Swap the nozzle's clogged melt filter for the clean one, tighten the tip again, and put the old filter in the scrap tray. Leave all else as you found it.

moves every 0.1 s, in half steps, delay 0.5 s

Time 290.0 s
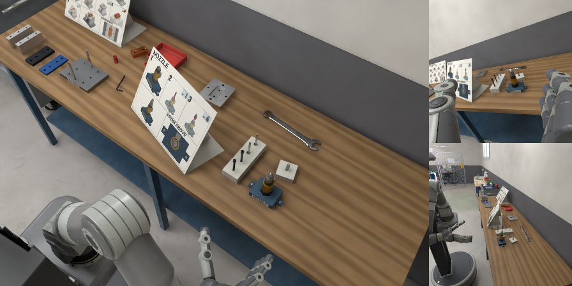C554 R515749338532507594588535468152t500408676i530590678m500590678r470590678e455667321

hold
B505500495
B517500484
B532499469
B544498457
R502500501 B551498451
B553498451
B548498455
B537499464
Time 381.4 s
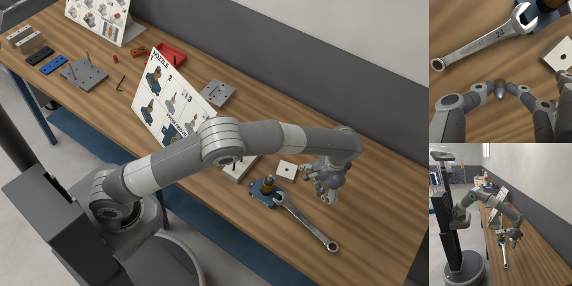C554 R591788406501600500467501594018t500477675i530602673m500519678r470605672e503682380

R412458520499426504500e433462486
R427478517499440504500i500498501r500498501
R448500512501456504500
R474514509501476504500
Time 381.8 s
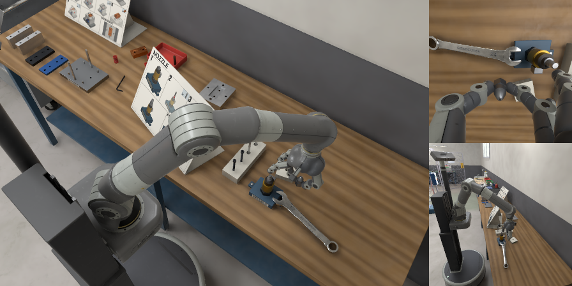C554 R571778410501600500420501560018t500477675i530599675m500519678r470598675e488667376

R491516502
hold
R500502500
hold
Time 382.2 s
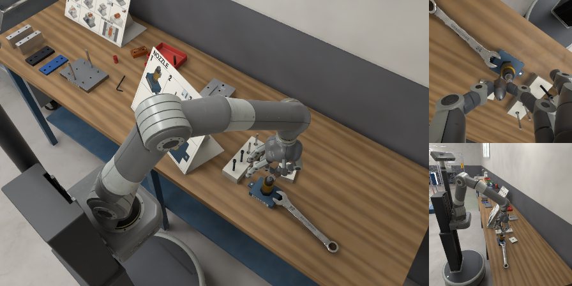C554 R553770414502600499401502511018t500477675i530596676m500519678r470596676e473658373

hold
R500504500
R500508500
R500516498
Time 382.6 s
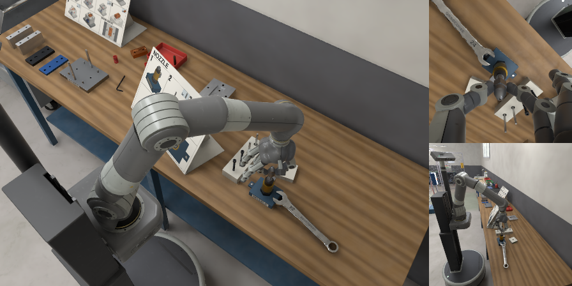C554 R549773415500600500400500500018t500477675i530595676m500519678r470595676e472658373

R498522498
R498524500
R500522500500500498500
R500518500
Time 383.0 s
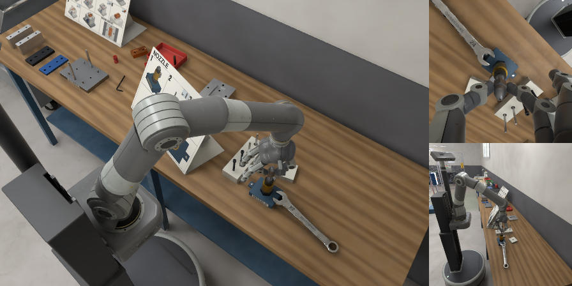C554 R549773415500600500400500501018t500477675i530595676m500519678r470595676e473658373

R500512500
R500508500
hold
R500502500
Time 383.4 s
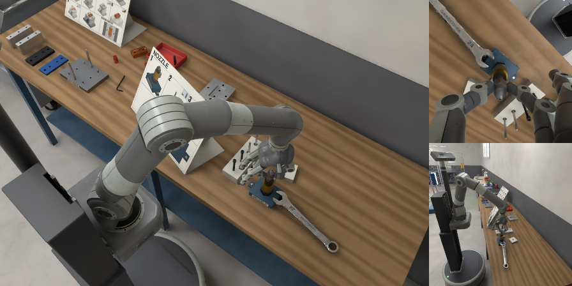C554 R549778415500600500400500501018t500477675i530595676m500519678r470595676e475659373

hold
hold
R500500500500526500500
R500498500500554500500
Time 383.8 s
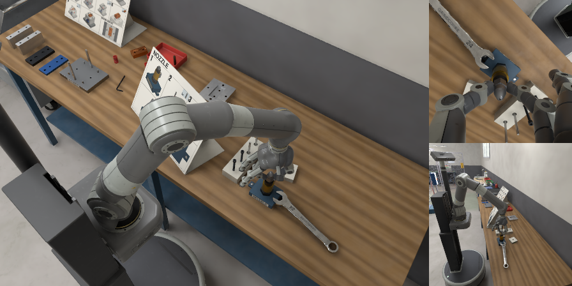C554 R549781415500600500400500501019t500477675i530595676m500519678r470595676e476660373

R500498500500578500500
R502500500500594500500
R502500500500602500500
R500498500500602500500
R500498500500602500500
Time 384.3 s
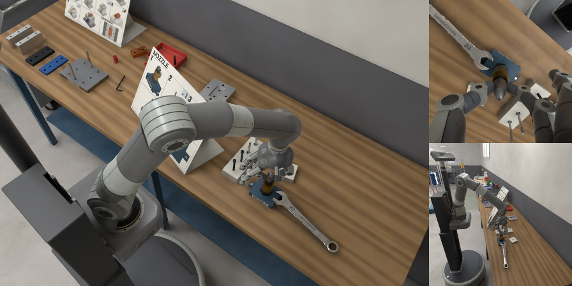C554 R549781415500600500401500515019t500477675i530595676m500519678r470595676e476660373

R502500500500602500500
R502500500500602500500
R500500500500604498500
R500500500500604498500
